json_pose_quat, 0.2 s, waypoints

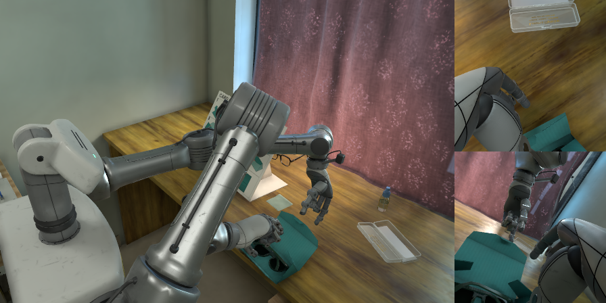R 523 -57 871, 51 -3 -86, 84 -20 51, 50, tips 11 4 134, 17 94 135, 7 47 80, -11 44 71. L 702 -55 869, -71 -23 -66, -69 7 72, 46, tips 12 -8 133, 16 -94 134, 7 -47 80, -11 -43 71. Base. Camera 12 -552 1565, 51 69 -51, 81 -59 2
{"right": {"position": [0.523, -0.057, 0.871], "rotation": [0.180, 0.749, 0.606, 0.198], "gripper": 0.050, "thumb": [0.011, 0.004, 0.134], "index": [0.017, 0.094, 0.135], "middle": [0.007, 0.047, 0.080], "ring": [-0.011, 0.044, 0.071]}, "left": {"position": [0.702, -0.055, 0.869], "rotation": [0.364, 0.654, -0.635, -0.191], "gripper": 0.046, "thumb": [0.012, -0.008, 0.133], "index": [0.016, -0.094, 0.134], "middle": [0.007, -0.047, 0.080], "ring": [-0.011, -0.043, 0.071]}, "base": [0.000, 0.000, 0.000]}

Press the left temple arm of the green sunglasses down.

{"right": {"position": [0.535, -0.051, 0.864], "rotation": [0.152, 0.742, 0.637, 0.143], "gripper": 0.045, "thumb": [0.012, 0.008, 0.133], "index": [0.017, 0.090, 0.131], "middle": [0.007, 0.048, 0.080]}, "left": {"thumb": [0.011, -0.009, 0.133], "index": [0.016, -0.093, 0.134], "ring": [-0.011, -0.044, 0.072]}}
